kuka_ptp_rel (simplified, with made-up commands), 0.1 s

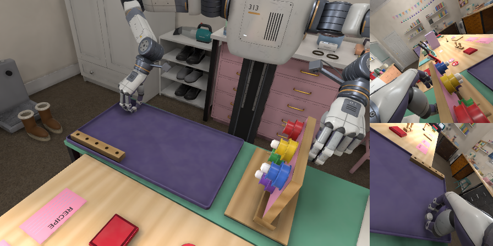R joints 74 78 -99 125 33 -63 84, 467 -354 18, 0 0 -100, 95 -31 0, 13, tips 15 32 123, 23 60 125, 6 60 124, -10 40 62, -21 39 55. L joints 110 64 -120 119 40 -43 81, 588 239 163, 28 -16 -95, -96 4 -29, 46, tips 15 -16 124, 24 -78 125, 7 -77 125, -10 -40 66, -21 -39 59. Torso joints 645. Base. Camera 1086 122 535, -73 -31 -60, -43 90 6

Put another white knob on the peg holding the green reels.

R: PTP_REL {A1 0.05, A2 0.03, A3 0.05, A4 0.04, A5 0.09, A6 -0.05, A7 -0.06}
R: GRIP(0.0)
R: SET_ring({ring_x 0.1, ring_y 0.0, ring_z -1.2})
L: GRIP(46.0)
